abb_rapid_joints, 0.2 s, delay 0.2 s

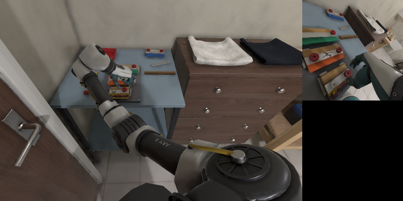R joints 53 -3 64 -43 -113 82, 578 -308 81, 0 0 -100, -12 -99 0, 37, tips 15 21 125, 23 73 126, 6 73 126, -10 40 66, -21 39 60. Torso joints 307. Base. Head -39 44. Camera 87 -55 556, 51 -45 -73, -63 -77 4
MoveAbsJ [52.7,-3.3,63.7,-42.8,-112.7,82.2], vmax, fine, tool0;
g_MoveTo 37.0;
Set_thumb [15.0,21.1,124.6];
Set_index [23.4,72.9,125.7];
Set_middle [6.4,73.2,125.5];
Set_ring [-9.9,40.4,66.1];
Set_little [-21.5,38.9,59.9];
Set_torso [307.2];
Set_base [0.0,0.0,0.0];
Set_head [-39.4,44.2];

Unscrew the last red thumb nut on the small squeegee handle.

MoveAbsJ [51.1,-3.4,63.0,-42.3,-111.0,83.7], vmax, fine, tool0;
g_MoveTo 37.3;
Set_thumb [14.9,20.8,124.7];
Set_index [23.5,73.0,125.7];
Set_middle [6.5,73.2,125.1];
Set_ring [-10.0,40.5,66.1];
Set_little [-20.8,39.1,59.5];
Set_base [0.1,-0.1,0.0];
Set_head [-39.3,44.2];
